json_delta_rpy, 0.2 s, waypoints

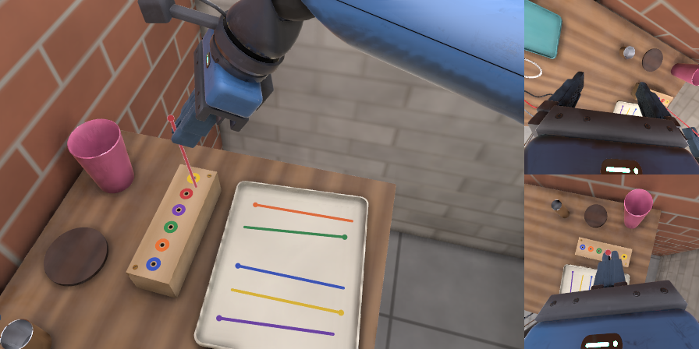R 643 144 188, 26 51 -82, 92 -39 5, 3. L 481 409 199, 24 5 -97, 82 -55 18, 94. Camera 297 212 556, 54 -25 -80, -48 -88 -5

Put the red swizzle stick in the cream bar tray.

{"right": {"position": {"x": -27.3, "y": -19.3, "z": -6.2}, "rotation": {"roll": -5.1, "pitch": -7.7, "yaw": 12.4}, "grip": 0.00}, "left": {"position": {"x": -0.4, "y": -0.3, "z": 0.4}, "rotation": {"roll": 0.0, "pitch": -0.1, "yaw": 0.0}}}
